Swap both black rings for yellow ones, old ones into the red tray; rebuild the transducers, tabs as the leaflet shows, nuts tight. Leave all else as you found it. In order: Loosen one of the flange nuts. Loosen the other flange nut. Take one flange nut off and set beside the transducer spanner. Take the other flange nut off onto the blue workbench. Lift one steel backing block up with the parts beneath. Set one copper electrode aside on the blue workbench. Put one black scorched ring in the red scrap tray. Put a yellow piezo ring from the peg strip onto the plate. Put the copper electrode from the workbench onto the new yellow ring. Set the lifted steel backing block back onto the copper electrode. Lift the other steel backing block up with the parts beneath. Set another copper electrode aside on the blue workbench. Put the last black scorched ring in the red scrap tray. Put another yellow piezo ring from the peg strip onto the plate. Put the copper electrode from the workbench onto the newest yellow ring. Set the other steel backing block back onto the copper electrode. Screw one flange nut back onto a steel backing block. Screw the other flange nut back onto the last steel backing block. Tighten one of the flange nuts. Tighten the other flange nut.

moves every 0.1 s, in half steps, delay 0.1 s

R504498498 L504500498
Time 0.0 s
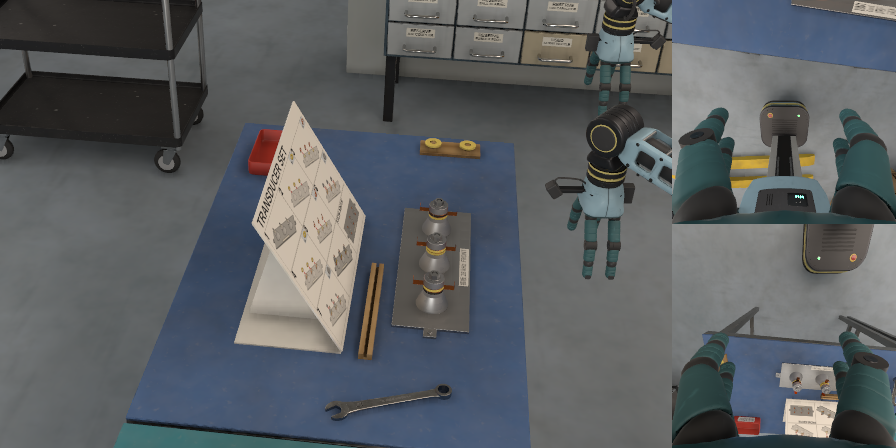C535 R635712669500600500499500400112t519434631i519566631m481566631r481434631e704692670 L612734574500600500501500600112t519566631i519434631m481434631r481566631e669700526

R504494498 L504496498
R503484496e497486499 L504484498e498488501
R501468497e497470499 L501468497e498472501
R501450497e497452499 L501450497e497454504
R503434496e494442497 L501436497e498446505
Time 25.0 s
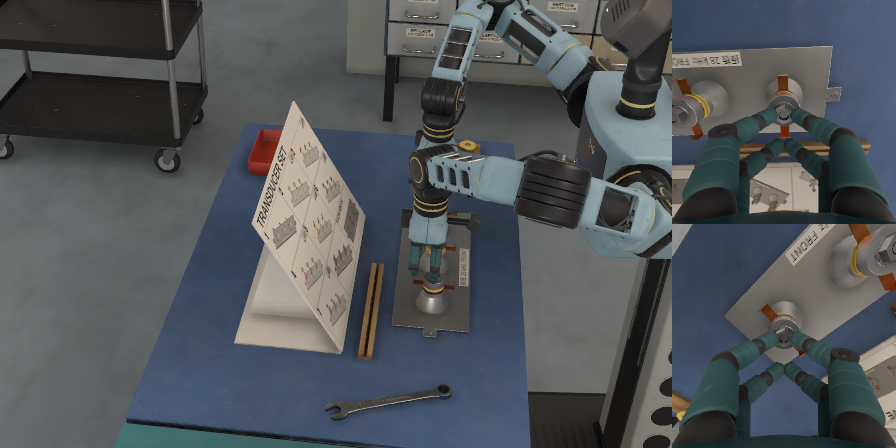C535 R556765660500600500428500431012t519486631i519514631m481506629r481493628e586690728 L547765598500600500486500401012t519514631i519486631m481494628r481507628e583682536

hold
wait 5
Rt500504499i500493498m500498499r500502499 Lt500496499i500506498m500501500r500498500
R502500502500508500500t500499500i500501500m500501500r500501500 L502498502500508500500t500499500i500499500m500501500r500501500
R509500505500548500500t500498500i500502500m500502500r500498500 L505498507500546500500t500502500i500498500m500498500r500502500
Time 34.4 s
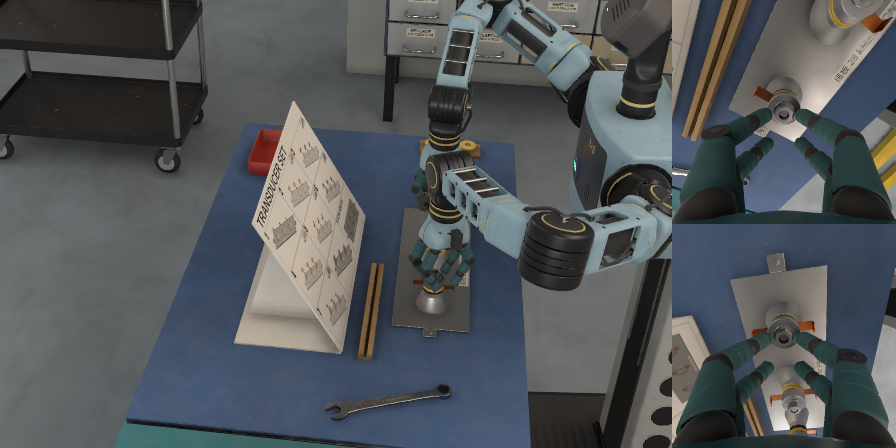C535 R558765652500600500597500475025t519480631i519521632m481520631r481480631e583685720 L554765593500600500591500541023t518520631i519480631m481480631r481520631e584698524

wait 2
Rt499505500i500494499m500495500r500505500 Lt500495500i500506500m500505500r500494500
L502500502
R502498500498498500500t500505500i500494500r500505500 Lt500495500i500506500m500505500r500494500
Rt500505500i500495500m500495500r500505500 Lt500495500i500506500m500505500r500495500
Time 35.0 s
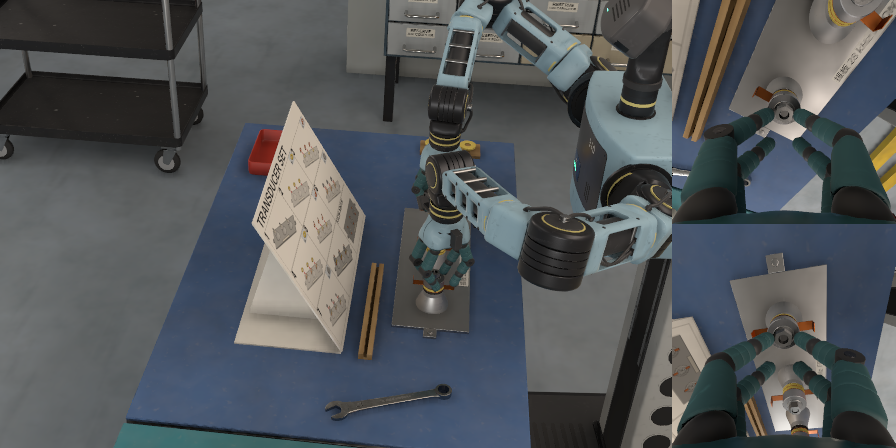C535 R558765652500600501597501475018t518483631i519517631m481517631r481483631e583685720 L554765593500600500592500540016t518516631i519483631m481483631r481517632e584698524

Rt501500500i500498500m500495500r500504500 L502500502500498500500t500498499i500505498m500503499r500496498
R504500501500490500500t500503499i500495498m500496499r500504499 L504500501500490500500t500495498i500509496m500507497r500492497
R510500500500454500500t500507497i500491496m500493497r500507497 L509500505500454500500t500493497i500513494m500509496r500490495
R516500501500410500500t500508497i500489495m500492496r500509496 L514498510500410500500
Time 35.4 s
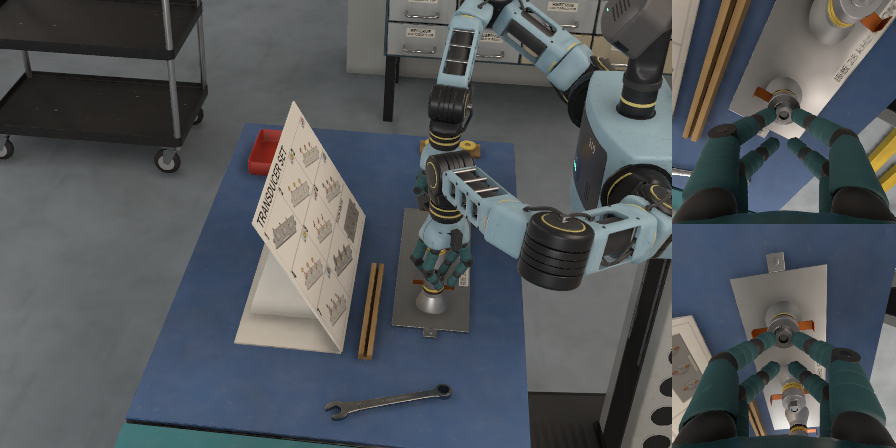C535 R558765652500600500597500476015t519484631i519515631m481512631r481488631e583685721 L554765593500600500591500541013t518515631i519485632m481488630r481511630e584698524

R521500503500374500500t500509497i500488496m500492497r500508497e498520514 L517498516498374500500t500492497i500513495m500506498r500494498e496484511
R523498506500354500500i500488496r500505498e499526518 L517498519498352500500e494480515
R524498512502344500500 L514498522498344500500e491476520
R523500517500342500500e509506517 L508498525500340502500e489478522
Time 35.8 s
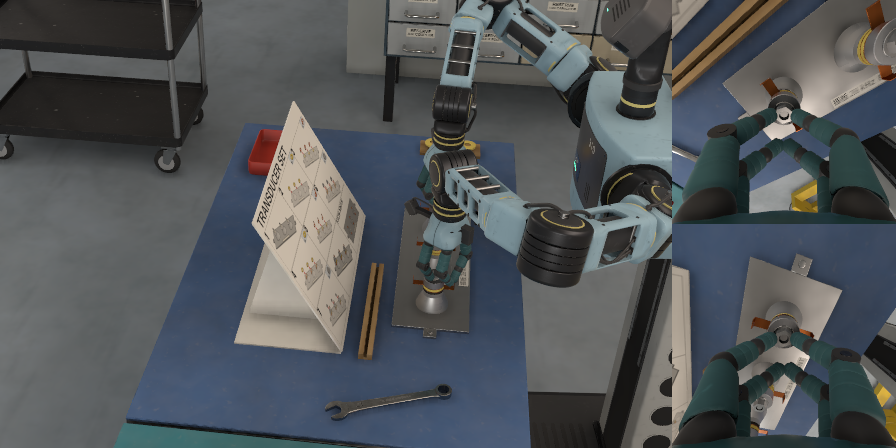C535 R560765653500600500596500529012t519486631i519514631m481507628r481494629e583687722 L556765595501600500557500582012t518514631i519486631m481493628r481506628e583697525

R519500519500340500500e511504520 L502498526500340502500e488478524
R514500522500340500500e517496517 L498498525500340502500e488478526
R508498525500340500500e517498519 L494498523500340500500e488478528
R504498526502340500500e515500520 L489498520500340500500
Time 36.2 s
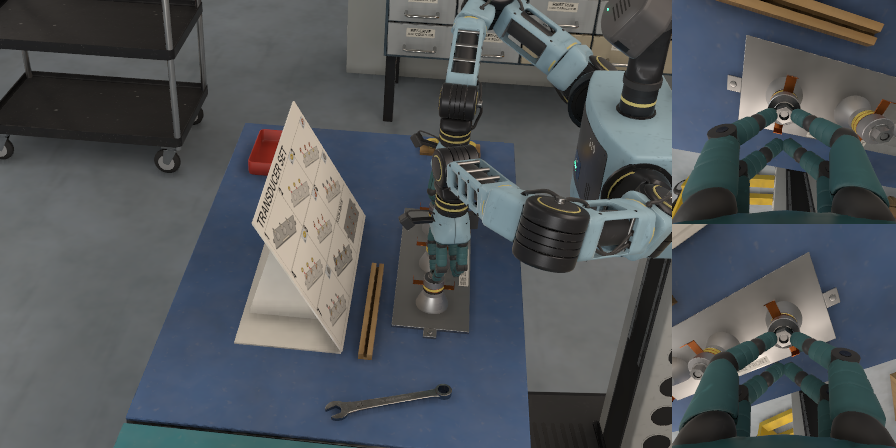C535 R563765655500600500543500590012t519486631i519514631m481506629r481494629e584688725 L556765598500600500478500598012t518514631i519486631m481493629r481506629e582693528

R500498524502340500500e515496516 L484498517500340500500
R494500525500340500500 L482498513500338500500
R489500522500340500500 L479498508498340500500
R485500519500340500500e508500509 L478498504498340500500
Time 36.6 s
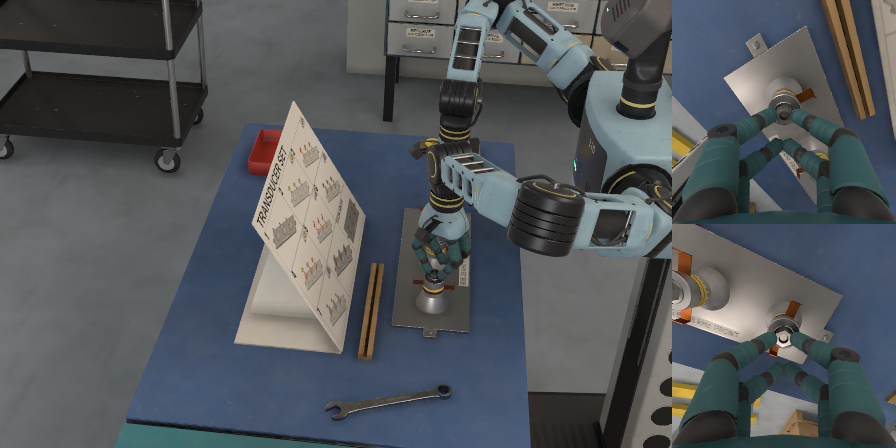C535 R563765659500600500462500592012t519486631i519514631m481506629r481494629e587688728 L554765601500600500413500549012t518514631i519486631m481493629r481506629e581690532

R482498515500340500500e503502506 L477498498498340500500
R479498509500338502500e500502500 L479498493500338502500
R479498506500338502500e497498494 L480498487500338502500
R478500500500340502500e492502491 L483498484500340502500
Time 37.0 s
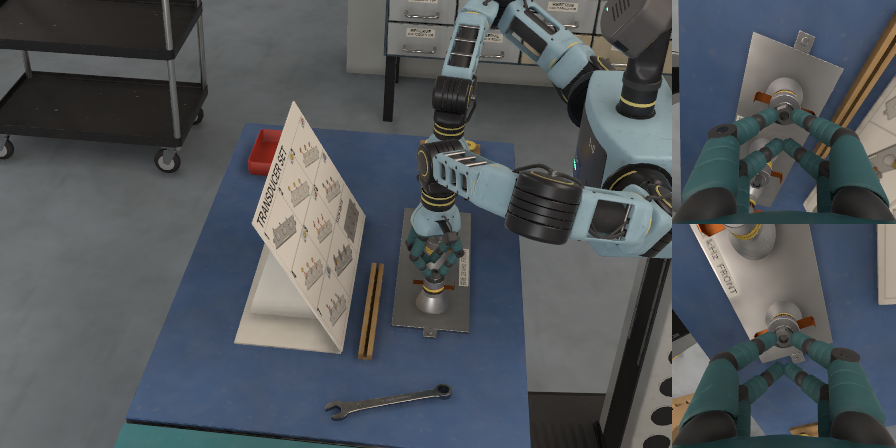C535 R560765661500600500406500534012t519486631i519514631m481506629r481494629e588688730 L550765602501600500405500468012t518514631i519486631m481493629r481506629e580687535

R479498493502340500500e486506490 L487498480500340500500
R480500491502348500500i501488495e482514489 L493498479500348500500
R487500492502386500500 L495498483500386500500
R493500495500430500500t499508497i501488495
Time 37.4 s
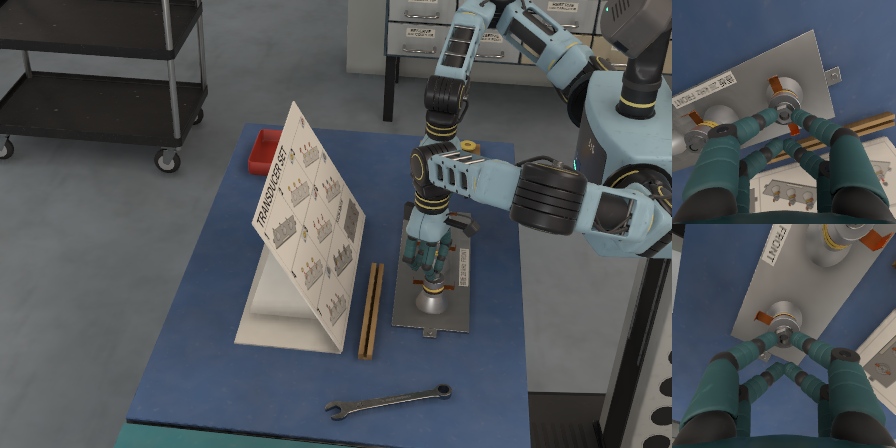C535 R557765661500600500412500453012t519486631i519514631m481506629r481494629e586689729 L547765599500600500460500408012t518514631i519486631m481493629r481506629e582684536

Ri501488495 L501498496498468500500
Ri501487495
Ri501487495
Ri501487495 L504498499500500500500
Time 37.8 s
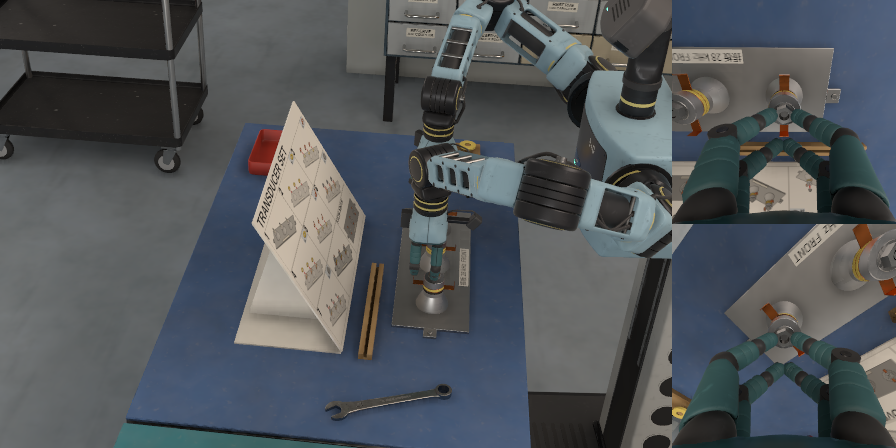C535 R555765660500600500430500429012t518486631i519515631m481506629r481494629e585690728 L547765598500600500489500401012t518514631i519486631m481493629r481506629e583683536

Ri501487495
Ri501487495
Rt500505498i501490496m500497498r500503498 Lt501494498i499509497m500503499r500497499
R502498500t500502500i500497499m500499500r500501500 Lt500498499i500503499m500501499r500499499
R504498501500510502500t500499500i500501500m500501500r500499500 L502498502500508500500t500501500i500499500m500499500r500501500
R509498505500550502500t500497500i500503500m500503500r500497500 L505498507500548500500t500503500i500497500m500497500r500503500
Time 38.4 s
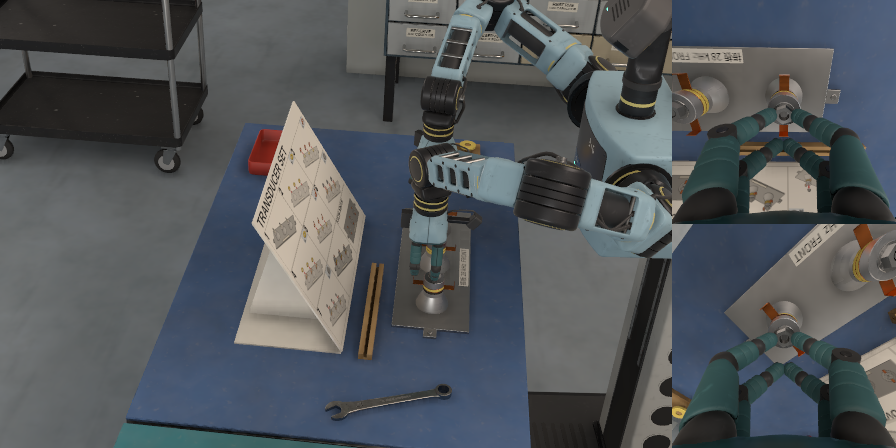C535 R555765660500600500430500429014t518485631i519515631m481507629r481493629e585690728 L547765598500600500489500401014t518515631i519485631m481492629r481506629e583683536

R515500508500596502500t500495500i500505500m500505500r500495500e511490504 L509498515500592500500t500505500i500495500m500495500r500505500e490512504
R522500509500634500500t500494499i500505499m500509501r500491501e513484504 L511498518500630500500t500506500m500492501r500510501e488516502
R525500506498654500500t500497500i500503500m500509502r500491502e514482502 L515500520500648500500t500503500m500491502r500510502e488520502
R527498502498662500500i500501500m500508502r500492502e514476498 L519500517500656500500r500508502e489522496
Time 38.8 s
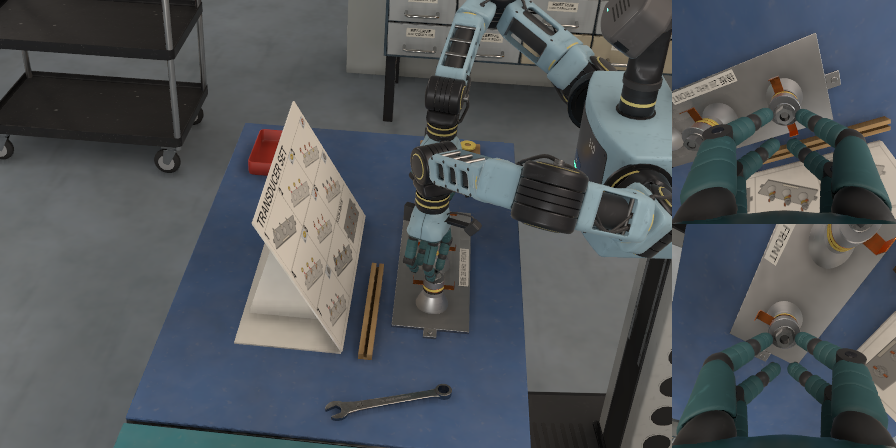C535 R557765661499600500405500468024t518480631i519520631m481513629r481487629e587689729 L548765600500600500446500416024t518520631i519480632m481486629r481513629e582684536

R528498497500666500500e511472492 L522500513500658500500m500495501r500505501e491524493
R525498492500666500500e508470485 L524498508500660500500r500503501e494522489
R524498486500666500500e505466479 L525498504500660500500t501499500e496522487
R519500481500668500500m500501500r500499500e501464471 L526500498502660500500e499522482
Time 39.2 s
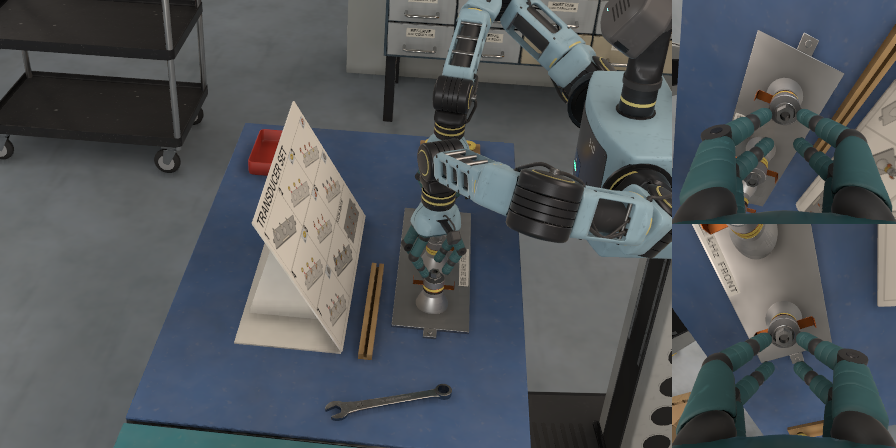C535 R561765661500600500414500551025t518480631i519521631m481519631r481481631e589685728 L551765602500600500402500482025t518521631i519480632m481481631r481519631e580687535

R517500479500668500500e494480477 L527500494500660498500r500501500
R510500476498668500500e490488477 L524500488500660500500
R506498475498666500500e485502482 L522500484500660500500
R500498474498666500500e486496476 L517498481500660500500
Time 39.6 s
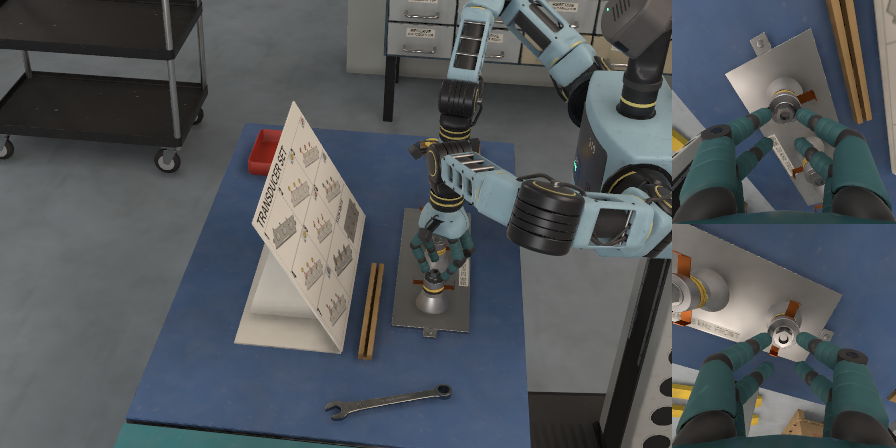C535 R563765658500600500484500599025t518480631i519520631m481520631r481480631e589681724 L555765601500600500421500561024t519520631i519480632m481480631r481520631e581690532

R496498474500666500500e484500476 L513498478500660498500
R490500477500668500500e481508481 L508498476500660498500
R485500480500668500500e478520489 L504500475500660500500
R481500485500668500500e479524495 L498500476500660500500
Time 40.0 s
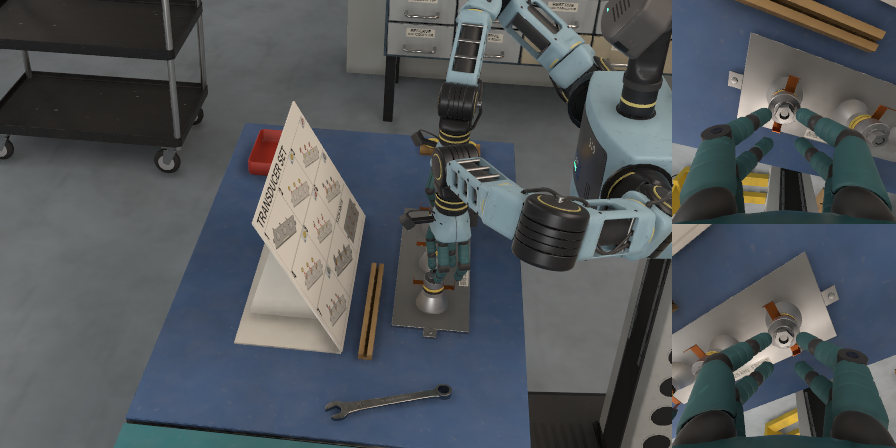C535 R562765654500600500565500576025t518480631i519520631m481520631r481480631e586680721 L556765598500600500493500600024t519520631i519480632m481480631r481520631e582693528

R478500491500666500500e479528497 L494500477500660500500
R477498496500666500500e486522500 L489500480500660500500
R476498502500666502500e490516502 L485500482500652500500
R477500508500668502500e496506501 L488500488500614500500
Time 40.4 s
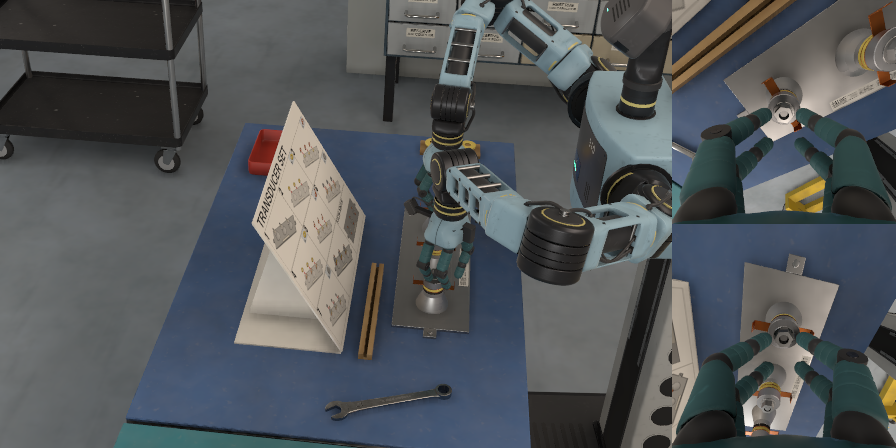C535 R559765653500600500600500499025t518480631i519520631m481520631r481480631e583684720 L555765594500600500569500572024t519520631i519480632m481480631r481520631e584697525

R478500512500668502500e503496504 L493498493500568500500
R483500517498668500500e506490501
R487498518498658500500e511486502
R492498515498618500500
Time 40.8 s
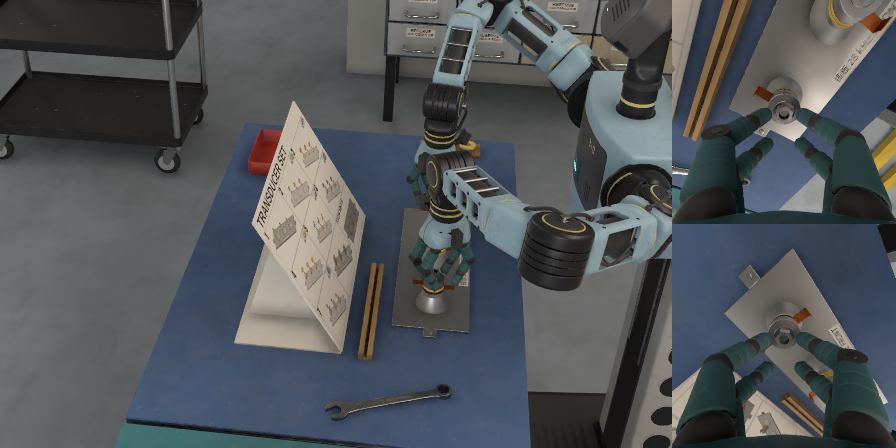C535 R555765654500600500563500423025t518480631i519520631m481520631r481480631e583684720 L554765593500600500591500541024t519520631i519480632m481480631r481520631e584698524

R496498511500570500500
hold
hold
hold
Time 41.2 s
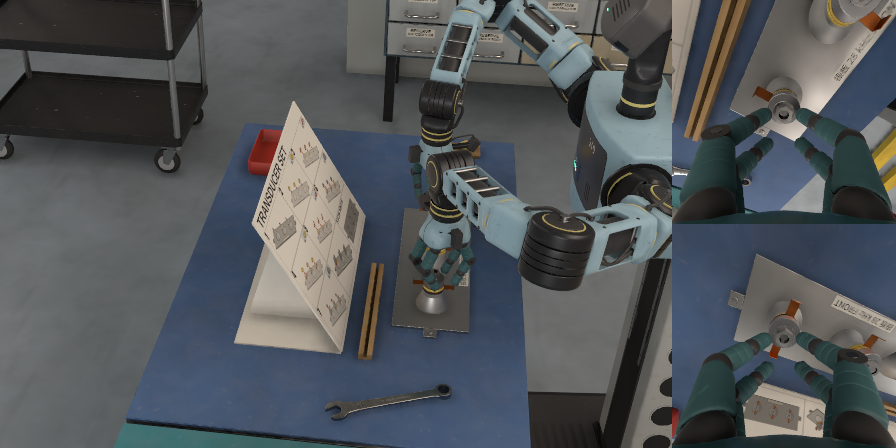C535 R554764656500600500527500404025t518480631i519520631m481520631r481480631e585682721 L554765593500600500592500540024t519520631i519480632m481480631r481520631e584698524

hold
R502500500t500505500i500495500m500496500r500504500 L502500502t500496500i500506499m500504500r500495500
hold
Rt500505500i500495500m500496500r500504500 L502500502500498500500t500496500m500504500r500495500
R502500500500498500500t500505500i500495500m500496500r500504500 Lt500496500i500505500m500504500r500495500
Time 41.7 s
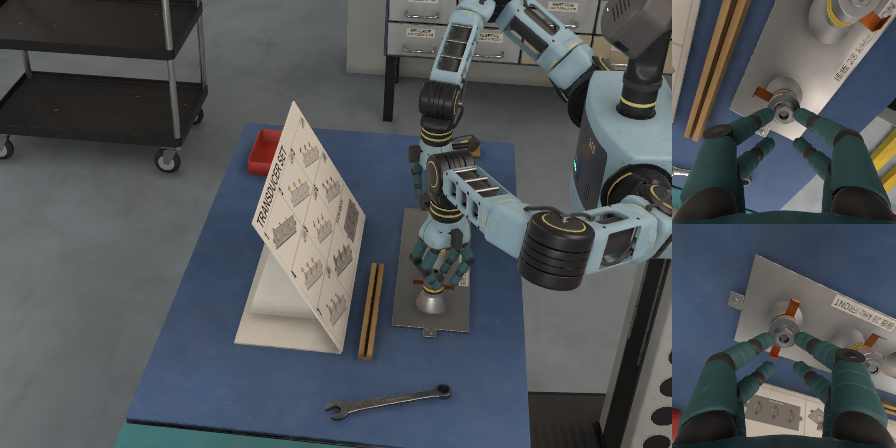C535 R554764656500600500527500404018t518483631i519517631m481517631r481483631e585682721 L554765593500600500592500540018t519517631i519483631m481482631r481517631e584698524

Rt500501500i500495500m500496500r500504500 Lt500496500i500499500m500504500r500495500
R504500499500490500500i500500499m500496500r500504500 L504500501500490500500t500501500i500499500m500504500
R507500493500452500500t500504499i500494498m500497499r500503499 L509500505500454500500t500498499i500504498m500501499r500498499
R510500488500406500500t500508497i500489496m500493497r500507497e490518500 L513500508500410500500t500495498i500511497m500505498r500494497
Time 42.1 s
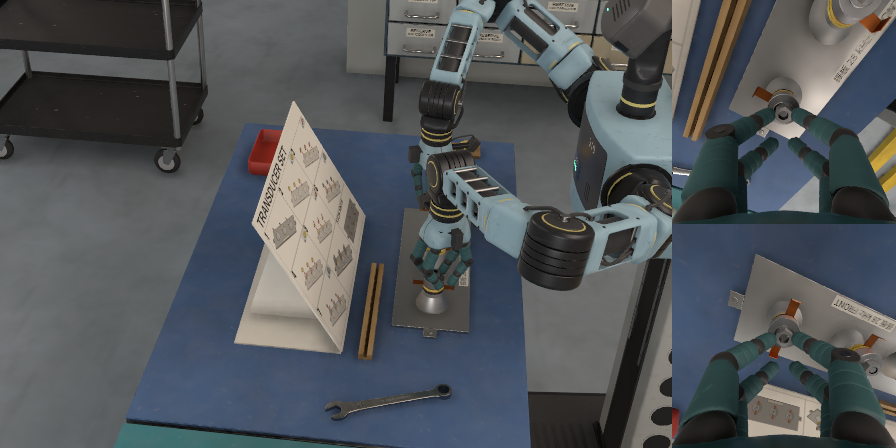C535 R554764656500600500528500404015t518485632i519516632m481513631r481487631e585682721 L554765593500600500591500541016t519515631i519483631m481487631r481512631e584698524

R516500483500368500500t500509496i500487495m500492496r500508496e486524502 L516498514500374500500t500492497i500514495m500509496r500491495
R520500485500348500500e487528504 L515498518500354500500
R524500488500338500500t500508497e489526508 L514498522500344500500t500492497r500495498
R527498492500334500500e491524510 L508498525500340500500
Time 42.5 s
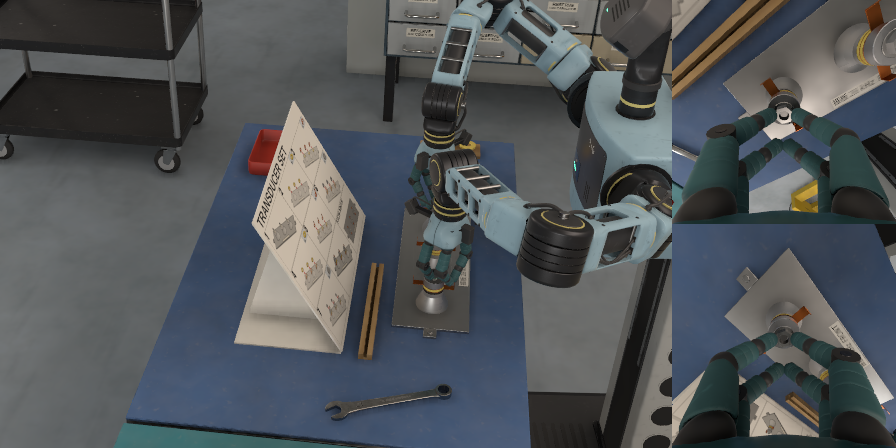C535 R556765654500600500575500433013t518486631i519515631m481507628r481493628e583685721 L556765595500600500557500582013t519515631i519485631m481493628r481506628e584697525

R528498497500334500500e494524515 L504498526500340500500
R529500503500334500500e501518516 L498498525500340500500
R526500508500334500500e507504515 L494498523498340500500
R525500514500332500500e511504516 L489498522498340500500
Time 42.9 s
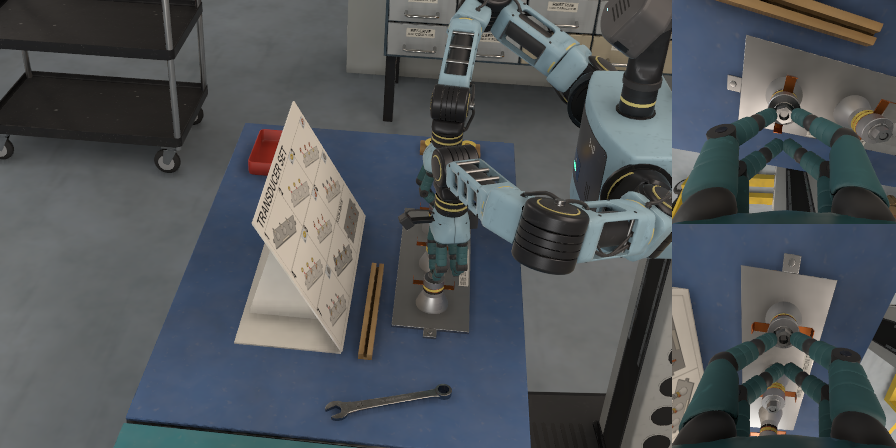C535 R559764653500600500599500514013t518486631i519514631m481507628r481493628e582688722 L556765598500600500478500598013t519515631i519485631m481493628r481506628e582694528

R521498519500332500500e515494518 L484498517498340500500
R518498521500334500500e515498520 L482498513500338502500
R512498524500334500500e517496519 L479498509500338502500
R508500527500334500500e520496521 L478498504500338502500
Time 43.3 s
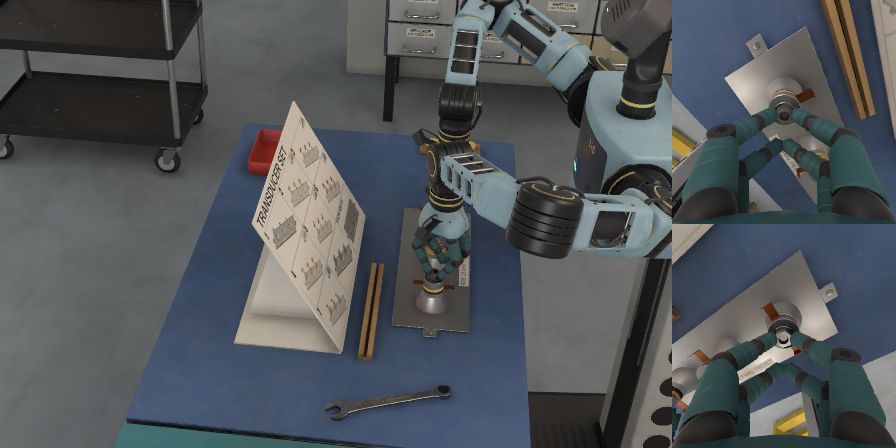C535 R563764655500600500553500585012t518486631i519514631m481507628r481493628e584688725 L554765601501600500413501549013t519515631i519486631m481493628r481506628e580691532

R500500526500334500500e516504522 L477498498500340500500
R496498527500332500500e515498516 L479498493500340500500e503476516
R490498524502332500500 L480498489498340500500e506474513
R485498521502332500500 L483498484498340500500e508474511
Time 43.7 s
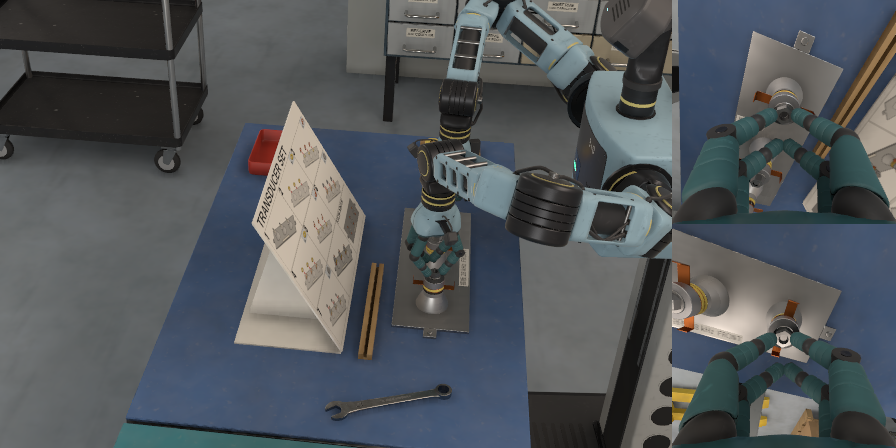C535 R563764658500600500469500595012t518486631i519514631m481507628r481493628e587688728 L550765602500600500405500468013t519515631i519486631m481493628r481506628e580688535

R483500517500334500500e505500505 L487498480498340500500e511474506
R480500511500334500500e502500502 L493498479500346500500e513476504
R477498506500334502500e498502498 L495498483500386500500
R476498502500332502500e494498491 L500498490500432500500
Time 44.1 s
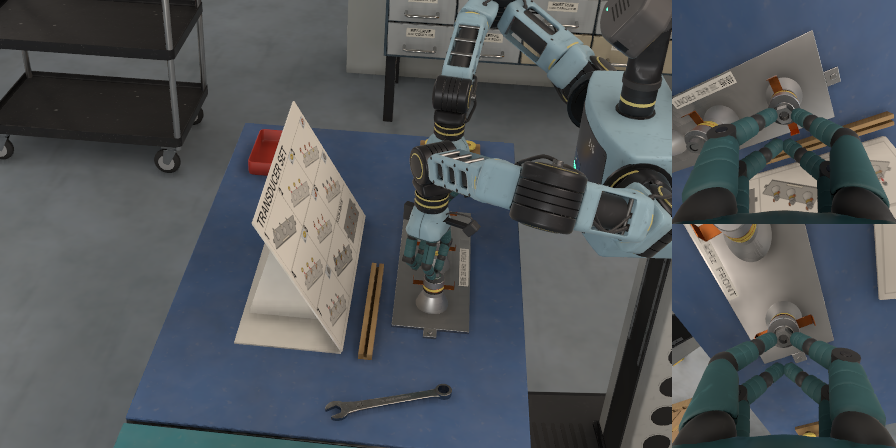C535 R560764661500600500407500538012t518486631i519514631m481507628r481493628e588688730 L548765599500600500460500408013t519515631i519486631m481493628r481506628e582684536

R477498496500332502500 L501498496
R478500491500340500500
R487500492500382500500
R493500495500428500500
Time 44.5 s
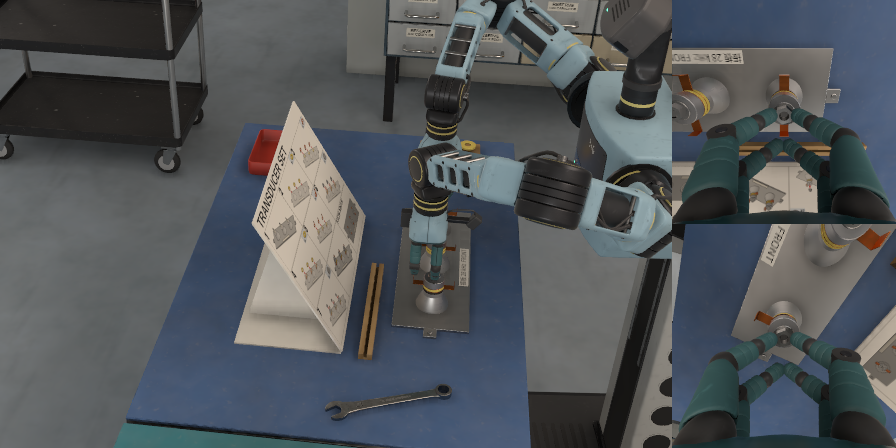C535 R557764661500600500411500454012t519486631i519514631m481507628r481493628e587689729 L547765598500600500488500401013t519515631i519486631m481493628r481506628e583682536

hold
hold
hold
hold
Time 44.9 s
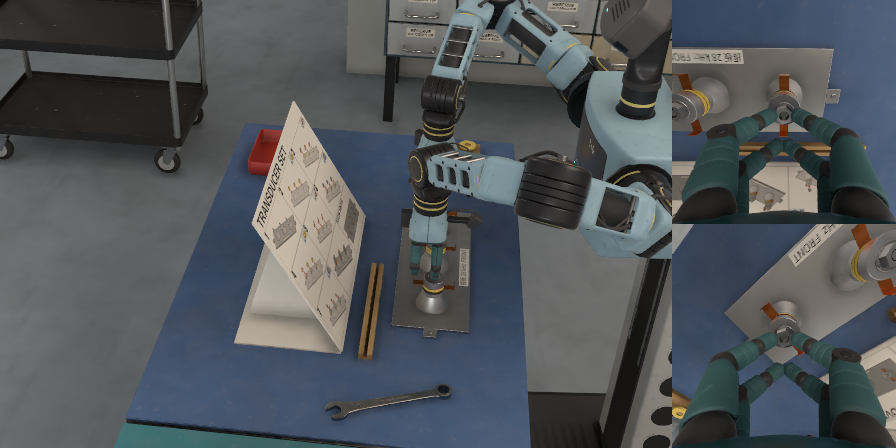C535 R555764660500600500430500429012t519486631i519515631m481507628r481493628e586689728 L547765598500600500488500401013t519514631i519486631m481493628r481506628e583682536

hold
Rt500506498i500491497m500498499r500502499 Lt500494498i500508497m500503499r500498499
R502498502500510500500t500502499i500497499m500499500r500501500 L502498502500508500500t500498499i500503499m500501499r500499499
R509498505500550500500t500499500i500501500m500501500r500499500 L505498507500548500500t500501500i500499500m500499500r500501500
R513498508500596500500t500497500i500503500m500503500r500497500e509488503 L509498515500594500500t500503500i500497500m500497500r500503500
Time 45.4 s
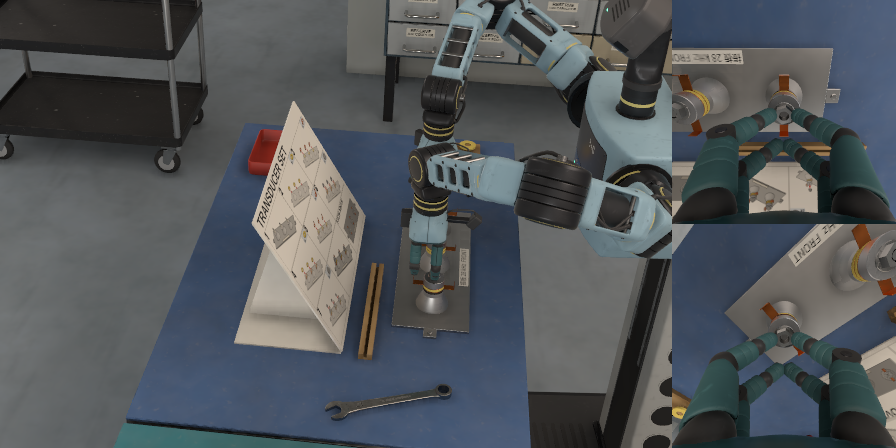C535 R556764660500600500429500430014t519486631i519515631m481507628r481493628e586689728 L547765598501600500486500401014t519515631i519485631m481492628r481506628e583682536

R522500509500634500500t500495500i500505500m500505500r500495500e512482502 L513498518500634500500t500505500i500496500m500495500r500505500
R525500506500654500500e514478500 L515498520500654500500m500496500
R527500502500662500500i500502500m500506501r500494501e513474496 L521498517500662500500t500502500m500495501r500507501
R528498497500666500500m500507502r500493502e510474488 L522500513502666500500m500494502r500507502
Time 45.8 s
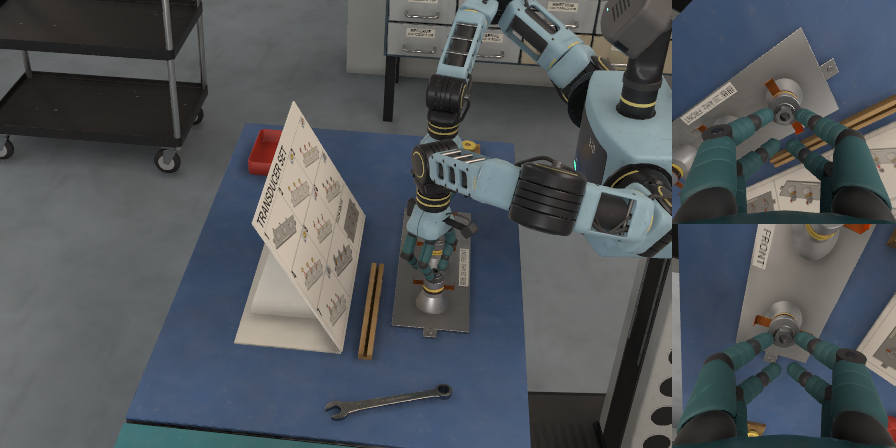C535 R558764662500600500401500488023t519481631i519520631m481511628r481489628e588687728 L549765601501600499429500430022t519520631i519481631m481488628r481511628e581685536

R525498492500666500500m500507502r500494502 L526500508502666500500i500499500m500494502r500507502
R524498486500668500500m500505502r500495502 L527500502502666500500m500495502r500506502
R519500483500668500500m500503501e497480480 L528500497500666500500
R517498477500668500500m500502501r500498501e493486479 L527498492500666500500m500498501
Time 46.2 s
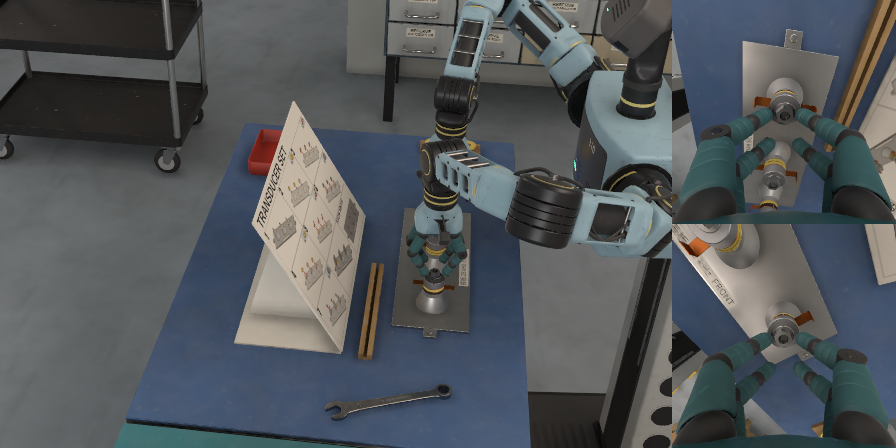C535 R562764660500600500427500568024t519480631i519520631m481518630r481482630e589682727 L552765602500600500400500509023t519520631i519480631m481482631r481518630e580689534

R510500476500666500500e485502484 L524500486500668500500
R506500475500666500500r500499500e486496478 L519498483500668500500m500499500
R500500474500666500500r500499500e483504481 L515500477502668500500
R496498474500668500500e482502479 L510498476500666500500e512520474
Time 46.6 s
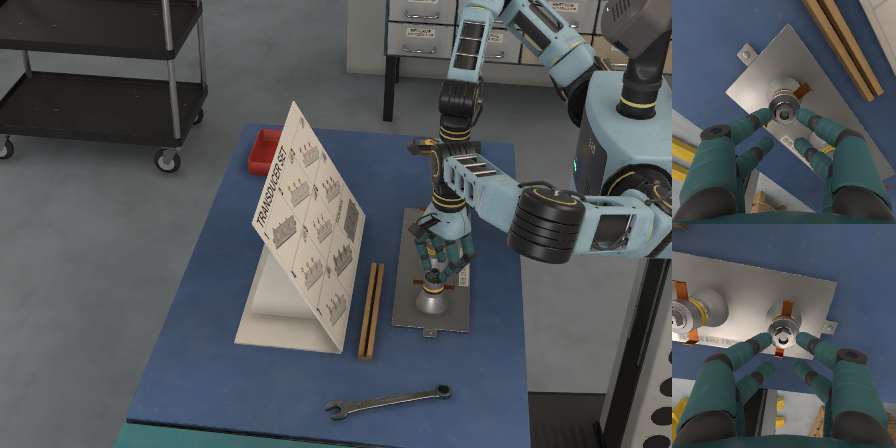C535 R563764657500600500505500600024t519480631i519520631m481520631r481481631e588680723 L556765600500600500443500582023t519520631i519480631m481481631r481519631e581692531

R490498477498668500500e481510485 L506500475500666500500e512518476
R485498482498668500500e480518489 L502500475500666500500e511518478
R482500487498666500500e479524495 L496500476500666498500e509520480
R478500491500666500500e481526497 L490498477500668498500e507520483
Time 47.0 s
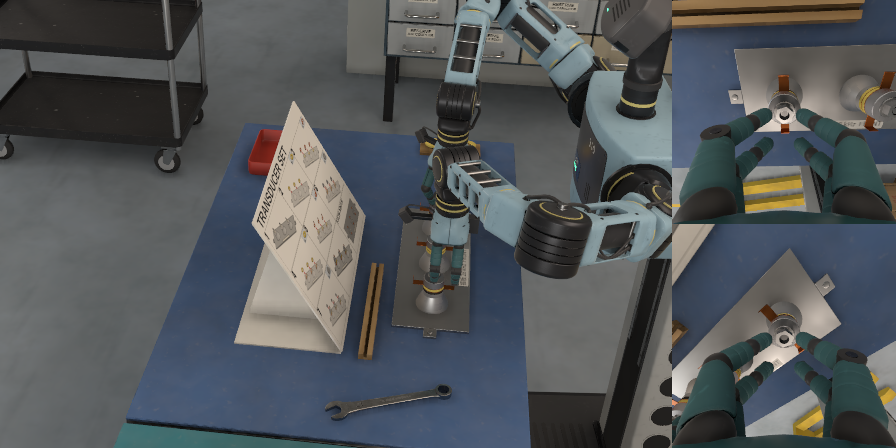C535 R561764653500600500580500560024t519480631i519520631m481520631r481480631e586681721 L556765596500600500526500597023t519520631i519480631m481480631r481519631e583695526

R477500496500666500500e485522496 L483498481500668500500e504520487
R476500500500668500500e489514498 L479498485500668500500e501518492
R477500506500668500500e496506499 L478500489500666500500e495516497
R480498511500668500500e500498500 L477500496500666500500e492514501
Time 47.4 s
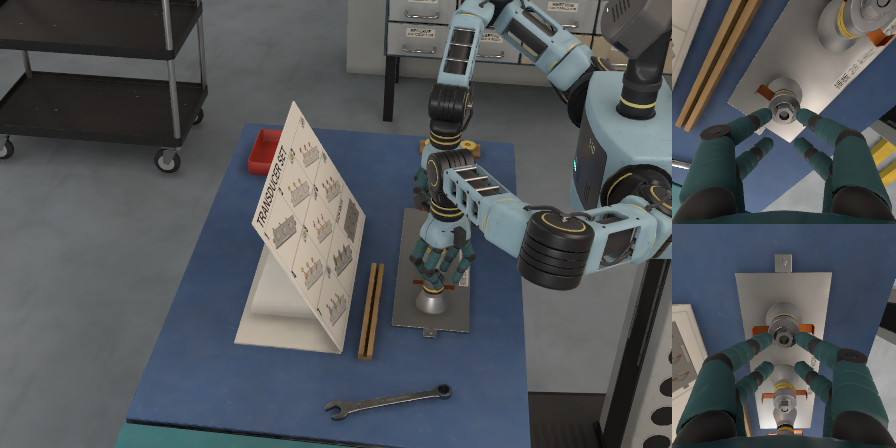C535 R558764653500600500597500477024t519480631i519520631m481520631r481480631e583684721 L554764593500600500591500542023t519520631i519480631m481480631r481519631e584698524

R483498517500666500500e506490501 L478500502500666500500e489514506
R485498521500658502500e511486502 L479500506500660500500e487512510
R490500516500618502500 L485500507500620500500
R496500511500572500500
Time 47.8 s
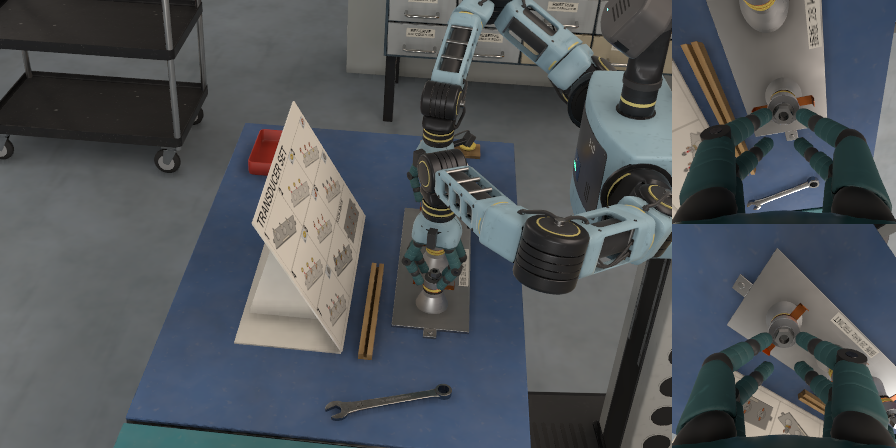C535 R555764655500600500547500412024t519480631i519520631m481520631r481480631e584683721 L550765593500600500591500459023t519520631i519480631m481480631r481519631e583700525

R501498504500532500500
R502498502 L500498500
hold
hold
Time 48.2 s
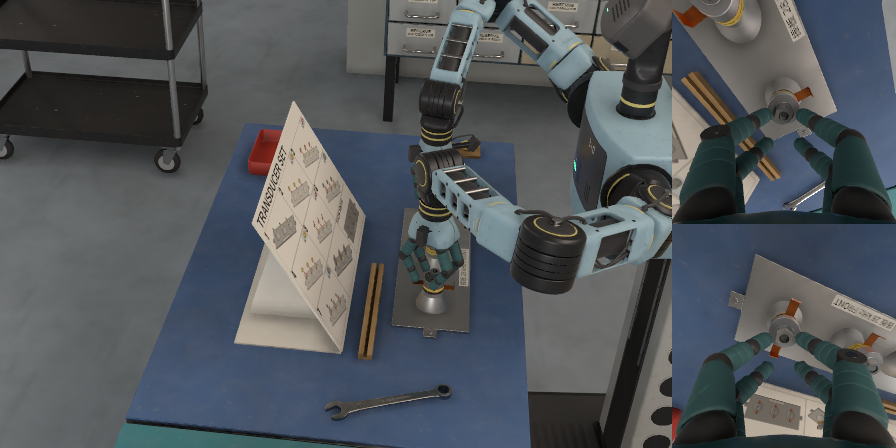C535 R554764656500600500527500404024t519480631i519520631m481520631r481480631e585682721 L549765594500600500581500441023t519520631i519480631m481480631r481519631e582701525

hold
R502500500t500505500i500495500m500495500r500505500 Lt500496500i500505500m500505500r500496500
hold
R502500500500498500500i500495500m500495500 Lt500496500i500505500r500496500
Rt500505500i500495500m500495500r500505500 L502500500500498500500t500496500i500505500m500505500r500496500
